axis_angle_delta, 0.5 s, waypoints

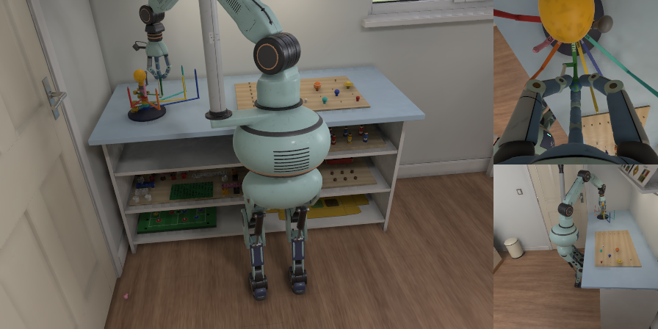R 384 426 960, 1 4 -100, 66 -75 -3, 14, tips 0 -14 146, 13 7 145, -14 8 146. Base. Camera -1275 254 1536, 84 -9 -54, -14 -99 -5

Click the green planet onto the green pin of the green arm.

position: -0.1 -0.3 -1.2; rotation: 0.98 -0.21 -0.03 1.7; gripper: 0.0; thumb: 0.0 1.9 -1.1; index: -2.2 -1.3 -1.6; middle: 2.4 -1.6 -1.7
